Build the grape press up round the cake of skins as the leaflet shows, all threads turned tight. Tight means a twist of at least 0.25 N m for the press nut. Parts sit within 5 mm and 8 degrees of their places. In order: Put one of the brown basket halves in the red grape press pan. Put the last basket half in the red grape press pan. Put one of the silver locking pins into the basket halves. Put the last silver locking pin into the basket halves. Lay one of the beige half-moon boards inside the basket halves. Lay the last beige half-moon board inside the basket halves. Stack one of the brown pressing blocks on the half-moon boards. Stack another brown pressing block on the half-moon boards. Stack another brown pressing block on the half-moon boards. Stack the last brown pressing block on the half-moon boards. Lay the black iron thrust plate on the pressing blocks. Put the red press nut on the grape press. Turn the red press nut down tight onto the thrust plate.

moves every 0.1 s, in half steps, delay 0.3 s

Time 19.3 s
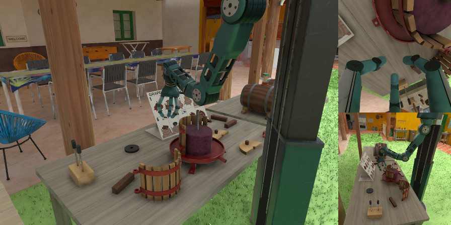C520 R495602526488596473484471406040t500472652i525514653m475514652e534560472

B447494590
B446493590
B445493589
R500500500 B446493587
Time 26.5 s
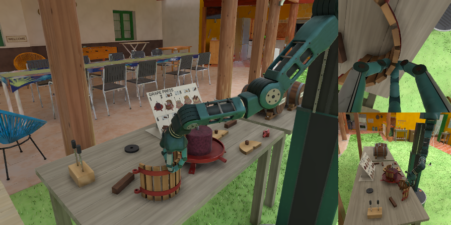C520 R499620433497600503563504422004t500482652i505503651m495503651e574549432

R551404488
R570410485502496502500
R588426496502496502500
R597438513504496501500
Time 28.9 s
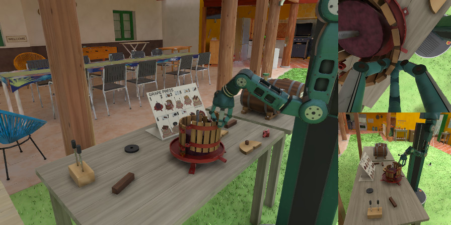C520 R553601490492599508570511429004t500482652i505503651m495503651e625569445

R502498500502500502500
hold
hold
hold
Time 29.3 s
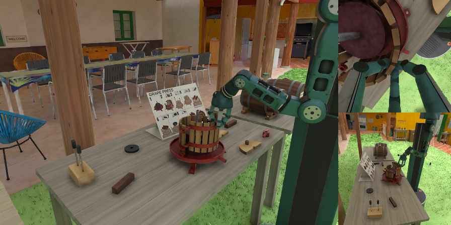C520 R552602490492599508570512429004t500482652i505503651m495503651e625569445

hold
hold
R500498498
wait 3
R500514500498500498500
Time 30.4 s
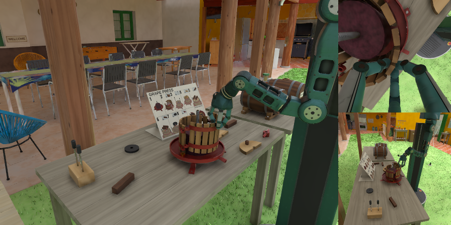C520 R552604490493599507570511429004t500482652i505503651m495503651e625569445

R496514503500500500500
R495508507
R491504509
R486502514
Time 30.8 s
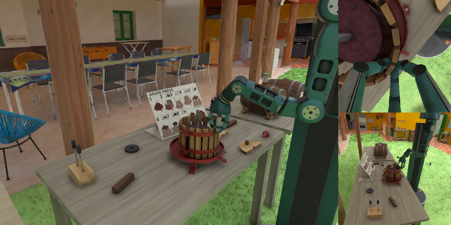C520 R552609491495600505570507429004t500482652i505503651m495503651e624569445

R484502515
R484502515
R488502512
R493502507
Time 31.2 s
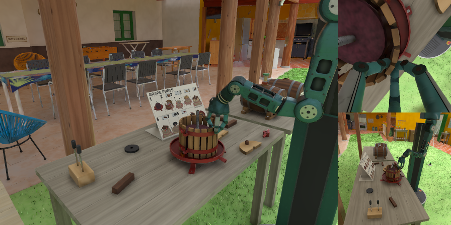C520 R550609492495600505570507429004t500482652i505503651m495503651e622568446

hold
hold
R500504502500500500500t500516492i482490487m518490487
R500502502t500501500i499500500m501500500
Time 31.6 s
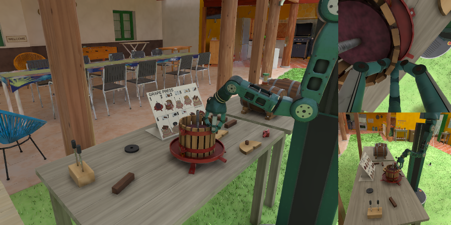C520 R548609494495600505570507429004t500482652i505503651m495503651e619568448

Rt500499500i501500500m499500500
Rt500499500i501501500m499501500
Rt500498499i501501499m499501499
Rt500498499i502501499m498501499
Rt500491500i512507500m488507500
Ri517510501m483510501
Rt500495500i513508501m487507501
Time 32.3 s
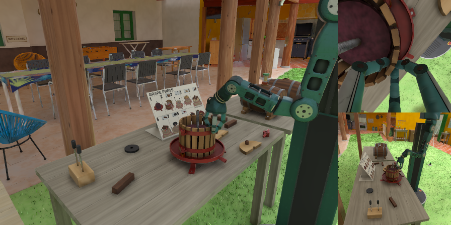C520 R548610494495600505570507429009t500479652i508504651m492504652e619568448

Rt500501500i505503501m495503501
Rt500503500
Rt500504500
R500498498t500502500
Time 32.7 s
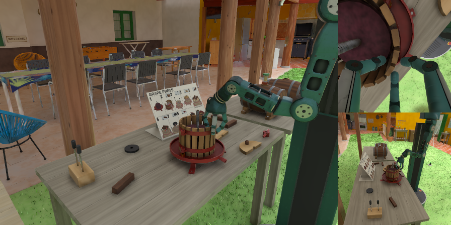C520 R548610495495600505570507429036t500471652i522512652m478512652e619568448

R500490498
R500482500
R500472500
R498464498
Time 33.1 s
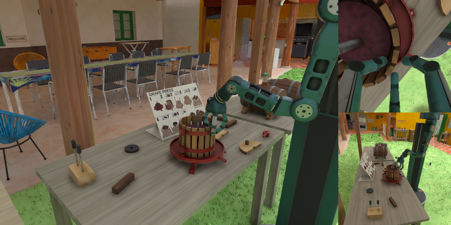C520 R548610494495600505570507429035t500474652i522513652m478513652e619568448

R484452490500496500500
R468446479500494498500
R445462460500488498500
R427486447500484498500
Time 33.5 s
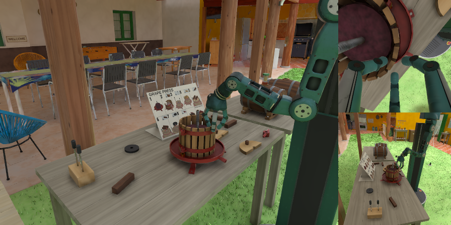C520 R548604494495600505570507429035t500474652i522513652m478513652e618568448

R417504438499480496500
R417510438500480498500
R426512445498484498500
R438512453498486500500
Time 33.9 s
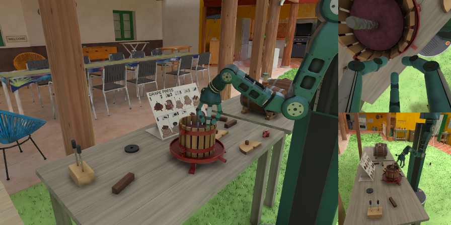C520 R538597487495600505575507435035t500474652i522513652m478513652e610567450

R454508467498490500500
R470506476500492500500
R486502488
R495500497
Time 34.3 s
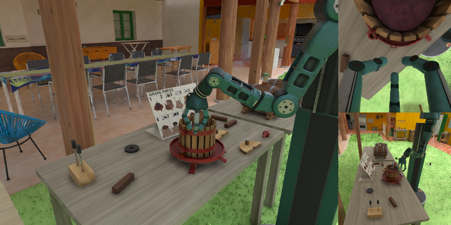C520 R523599476497600504583505444035t500474652i522513652m478513652e600564450

hold
hold
hold
hold
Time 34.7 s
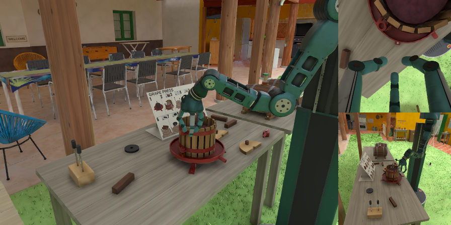C520 R518600473497600504585505447035t500474652i522513652m478513652e597563449

B505500496
B513500490
B524500483
B533499476
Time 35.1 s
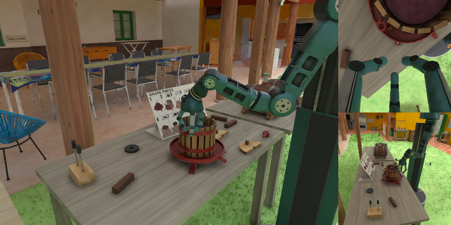C520 R518600473497600504585505447035t500474652i522513652m478513652e597563449

B542499469
B551498464
R498502500 B558498460
B564497455
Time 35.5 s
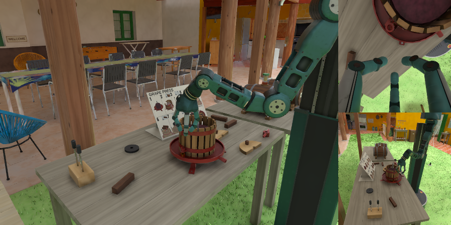C520 R512600474497600504582505442035t500474652i522513652m478513652e590563446

B568497451
B571497449
B573497448
B574496446
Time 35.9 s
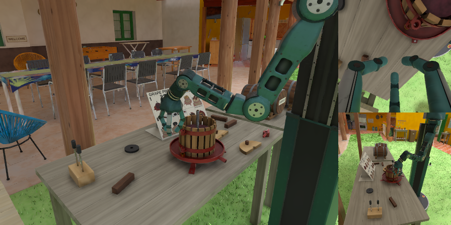C520 R495600475497600504574505433035t500474652i522513652m478513652e571563439

B573496447
B570497450
B567497454
B561497456
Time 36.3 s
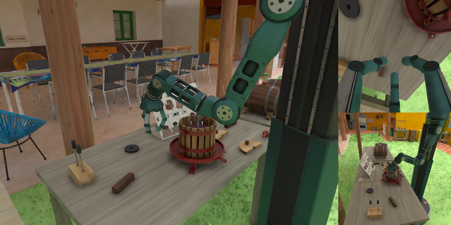C520 R475600480498600505563505423035t500474652i522513652m478513652e545563433

B555498460
B548498467
B540499472
B530499478
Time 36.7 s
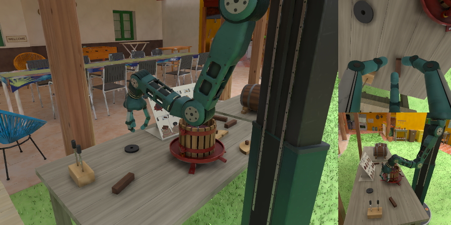C520 R458600487499600505552505415035t500474652i522513652m478513652e521563431

R502498500 B520499486
B510499493
hold
hold
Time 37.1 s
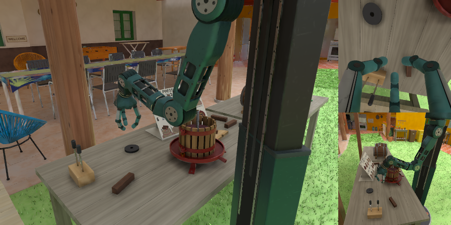C520 R448600492500600505546505411035t500474652i522513652m478513652e505563431

hold
hold
hold
hold
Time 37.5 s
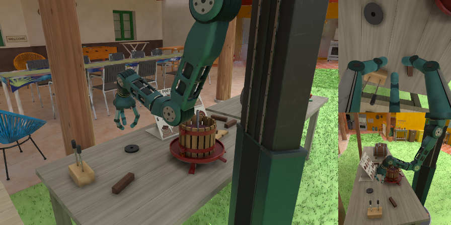C520 R448600492499600505545505411035t500474652i522513652m478513652e503563431

hold
hold
R485496494500496500500
R464496488500492500500
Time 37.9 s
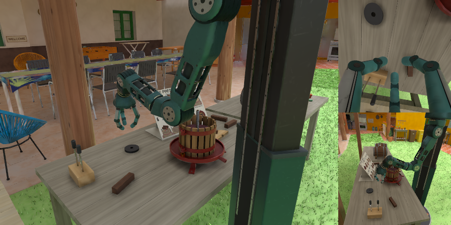C520 R447600492499600505545505411035t500474652i522513652m478513652e503563431

R434492480498486498500
R417492473498482498500
R400486469498478498500
R395488466498476498500
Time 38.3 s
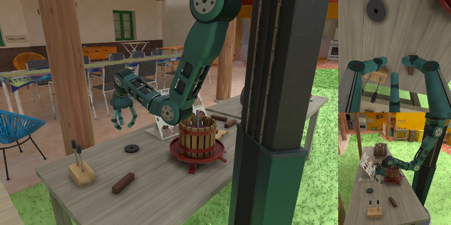C520 R443599490499600505548505413035t500474652i522513652m478513652e501562432

R391484465498476500500
R393486464498476500500
R391486465498476500500
R393490464498476500500
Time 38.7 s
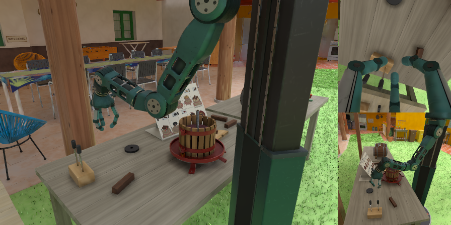C520 R423597484501600503562502421035t500474652i522513652m478513652e489557434

R406502468498478500500
R425518475498482500500
R455530487
R483532495498496502500
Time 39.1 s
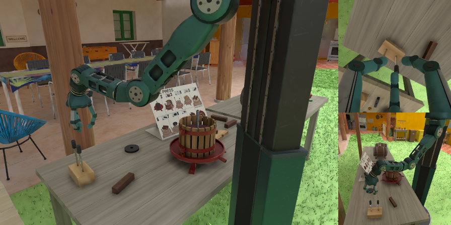C520 R403595478501600502572501431035t500474652i522513652m478513652e474547436

R498522500
R502508502500500502500
hold
hold
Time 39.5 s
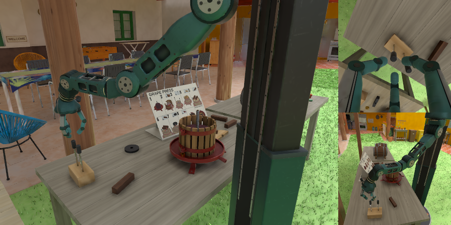C520 R393601474501600500578499438035t500474652i522513652m478513652e466539436

R498512498
R498526498502500498500
R498534498
R498536498
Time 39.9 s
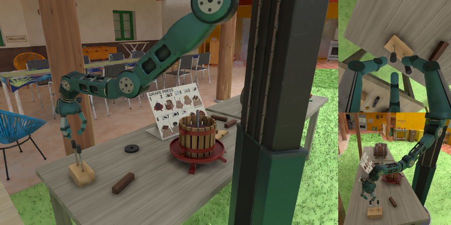C520 R393601474501600501578500438035t500474652i522513652m478513652e467540436

R498532500
R500526500t500502500i498499500m502499500
R500516500t500504500i496498500m504498500
R500508500t500504500i496498500m504498500
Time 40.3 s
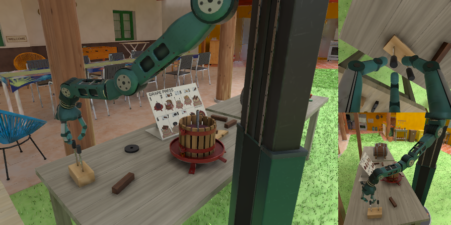C520 R392608474502600501578499438035t500474652i522513652m478513652e465538437

Rt500504500i496498500m504498500
Rt500504500i496498500m504498500
Rt500504500i496498500m504498500
Rt500504500i496498500m504497500
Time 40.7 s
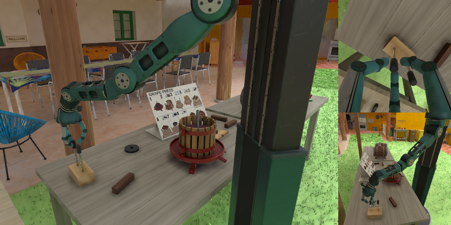C520 R392611474502600501578499438027t500478652i519511652m481511652e464536437

Rt500504500i496498500m504497500
Rt500504500i496498500m505497500
Rt500501500i498499499m502499499
Rt500511494i485491490m515491490
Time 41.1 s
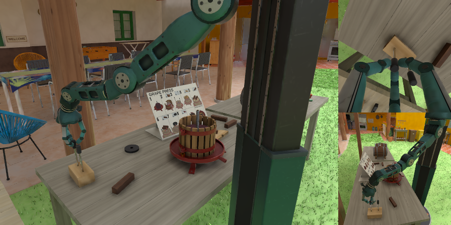C520 R392611474502600501578500438017t500483652i514508653m486508653e464536437

Rt500522487i472484479m528484479
Rt500528481i466480470m534480470
R500496500
R500480500i467481472
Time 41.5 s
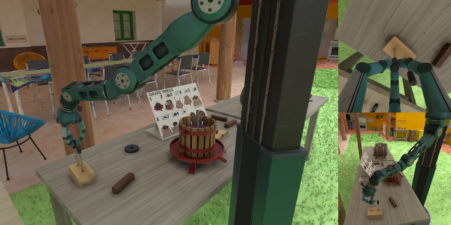C520 R393611474502600501578500438012t500485652i512507652m488507652e464536437

R500458500t500526483
R504430501
R511410502500504500500
R530400511500510500500
R553404518500516500500
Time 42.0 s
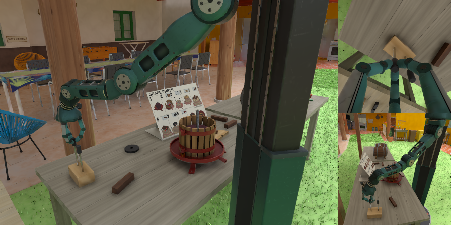C520 R392607474502600501578500438011t500486651i512507651m488507651e465538437

R579420528500524500500
R594436534500528498500
R605452538498532498500
R607462538498534498500
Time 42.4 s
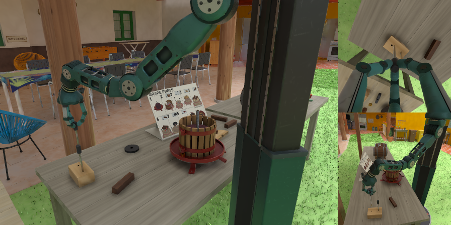C520 R398588476501600502574501433011t500486651i512507651m488507651e470543436

R609474539500534498500
R612478541500534498500
R612480541500534498500
R612478541500536498500
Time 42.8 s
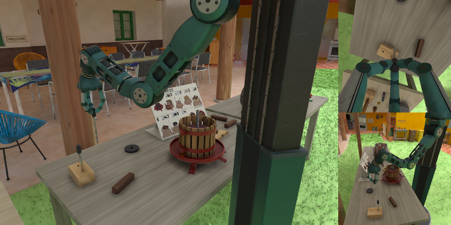C520 R418577483500600501559501419011t500486651i512507651m488507651e479549438

R612478541500536498500
R614480541500534498500
R614480541500534500500
R612480541500534500500
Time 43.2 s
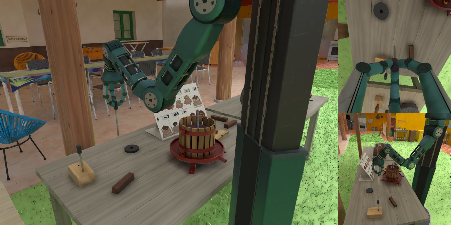C520 R440573491500600501538501407011t500486651i512507651m488507651e489554441

R612478541500536498500
R611478539500534498500
R611478539500534498500
R611478539500534500500
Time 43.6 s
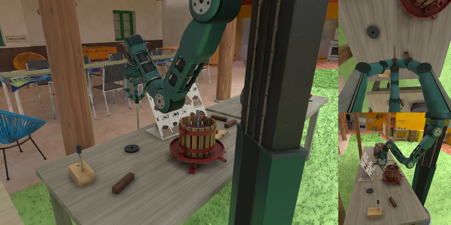C520 R463569499500600501515501401011t500486651i512507651m488507651e497556444

R611478539500534500500
R609478539500534500500
R609478539500534498500
R609478539500534498500
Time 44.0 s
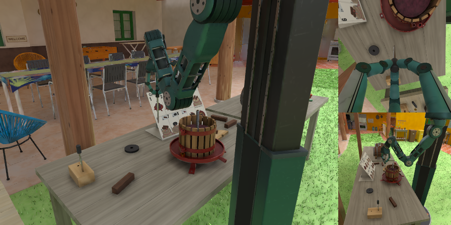C520 R486564507500600501490501401011t500486651i512507651m488507651e505556450

R609478539500534498500
R609478539500534500500
R609478539500534500500
R611480539500534500500
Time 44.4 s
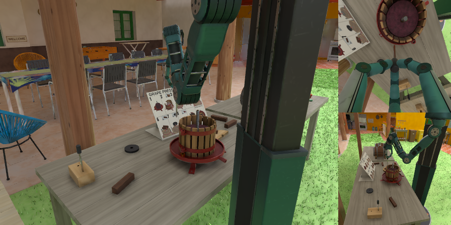C520 R508560515500600500467500406011t500486651i512507651m488507651e513553458

R609484539500534498500
R605492538502532498500
R586516529502526500500
R562542521502518500500
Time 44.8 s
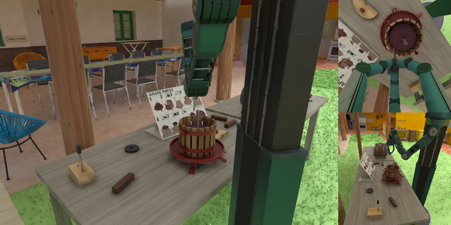C520 R531556523499600500445499417011t500486651i512507651m488507651e523548466

R532552511500510498500
R511542504
R500522500
R498510498502500500500
